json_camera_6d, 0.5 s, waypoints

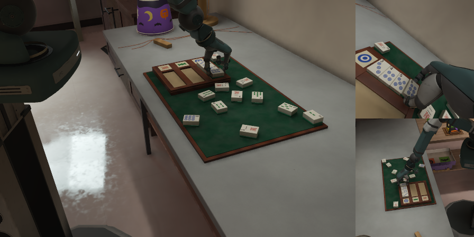R 135 -165 1178, -3 80 61, 94 -19 29, 26, tips 15 18 124, 15 73 125, 6 44 63. Base. Camera 1412, -6 -85 -53
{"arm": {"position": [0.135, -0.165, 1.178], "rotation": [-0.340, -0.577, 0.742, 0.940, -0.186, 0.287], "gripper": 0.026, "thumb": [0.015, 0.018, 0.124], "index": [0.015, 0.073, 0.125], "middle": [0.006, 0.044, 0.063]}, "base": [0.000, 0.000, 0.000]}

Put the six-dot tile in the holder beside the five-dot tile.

{"arm": {"position": [0.133, -0.161, 1.180], "rotation": [-0.347, -0.586, 0.732, 0.937, -0.240, 0.252], "gripper": 0.010, "thumb": [0.016, 0.027, 0.123], "index": [0.016, 0.065, 0.124], "middle": [0.006, 0.044, 0.063]}, "base": [0.000, 0.000, 0.000]}
